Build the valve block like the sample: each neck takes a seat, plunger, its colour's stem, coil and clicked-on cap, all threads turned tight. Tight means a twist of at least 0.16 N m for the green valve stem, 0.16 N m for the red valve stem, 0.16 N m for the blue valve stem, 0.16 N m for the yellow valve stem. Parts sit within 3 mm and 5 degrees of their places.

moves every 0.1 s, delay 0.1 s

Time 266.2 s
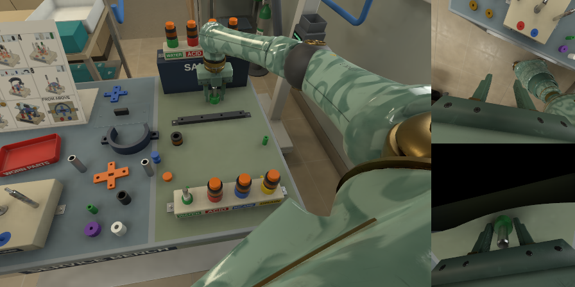C552 R499624397499600500599501516035e546558342 L375572236500600500595500532047e378534167 E461552

hold
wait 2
R500486499
R500472498500497500500
R499463492500483500500
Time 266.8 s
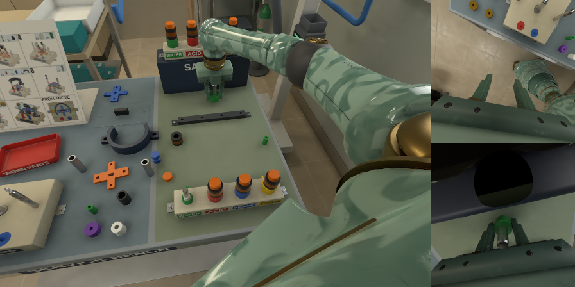C552 R499621396499600500599501516036e546557342 L375572236500600499595500532047e378534167 E461552

R498462483500467500500
R496467475499454500500
R495474468499446500500
R495483464499444500500
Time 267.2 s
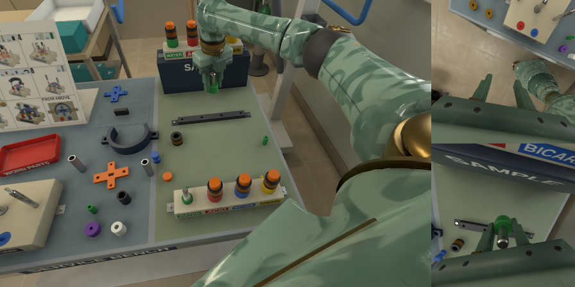C552 R497606389499600500577501564036e554552343 L375572236500600500595500532047e378534167 E461552

R494489461499443500500
R494493459499443499500
R494496458499442499500
R494497458499442500500
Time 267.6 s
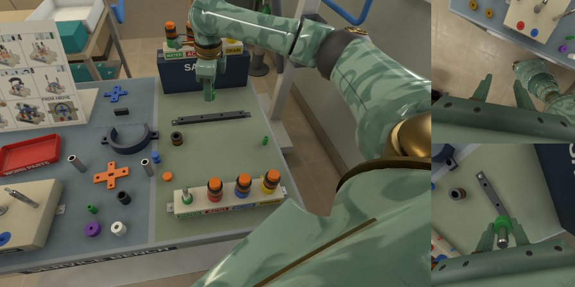C552 R495601372499600500504500600036e560552342 L375572236500600499595500532047e378534167 E461552

R494497458499442500500
R494497458499442500500
R493497458499442500500
R493497458499442500500
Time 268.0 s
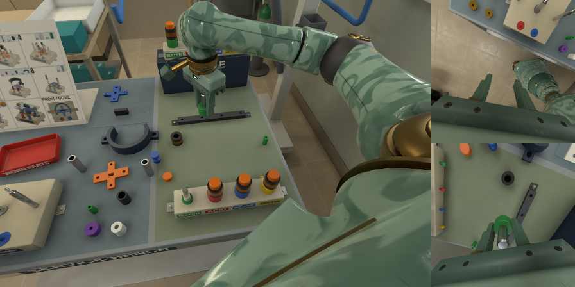C552 R492600355500600500427500568036e563554341 L375572236500600499595500532047e378534167 E461552

R494497458499443500500
R494497458499444500500
R494497458499443500500
R494497459499443500500e486512499
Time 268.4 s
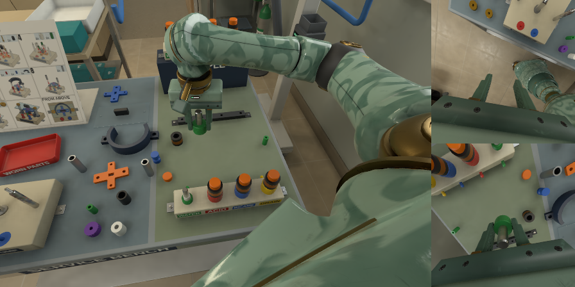C552 R489599337500600499401500489036e560558341 L375572236500600499595500532047e378534167 E461552

R494497460499444500500e483514498
R494497459500444500500e481513498
R494496460500444501500e479509498
R494497459499444500500e477505499
